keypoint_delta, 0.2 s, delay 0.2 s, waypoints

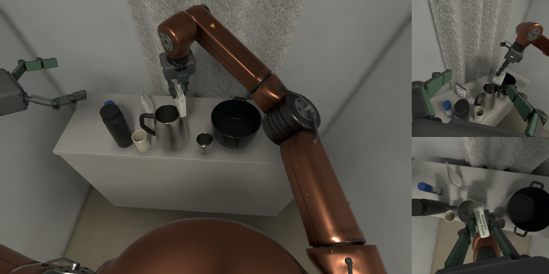R -98 536 583, -10 96 27, 94 0 35, 25. L -372 387 476, 63 31 71, 70 16 -69, 138. Camera 846, 0 81 58, 100 0 0

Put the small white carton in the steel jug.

R440501505506498509497498502 L500500499501499500501499501
